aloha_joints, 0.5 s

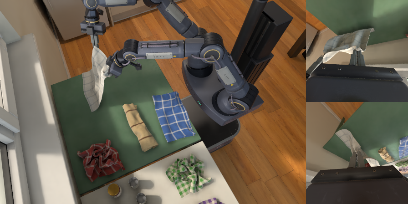R joints 32 38 46 46 -30 90 -56, 594 -358 1026, 23 29 -93, -80 60 -1, 3. L joints -56 53 -34 58 13 46 -5, 599 -175 1021, 52 -35 -78, 55 83 0, 2. Torso joints 405. Base. Camera 651 490 1867, -19 -44 -88, -90 44 -3
[-0.981, 0.931, -0.594, 1.014, 0.225, 0.811, -0.087, 0.02, 0.560, 0.667, 0.797, 0.806, -0.515, 1.574, -0.974, 0.03, 0.405, 0.000, 0.000, 0.000]

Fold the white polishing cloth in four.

[-1.118, 0.796, -0.667, 1.047, 0.190, 1.059, -0.059, 0.00, 0.539, 0.541, 0.818, 0.823, -0.536, 1.815, -1.195, 0.05, 0.404, 0.000, 0.000, 0.000]
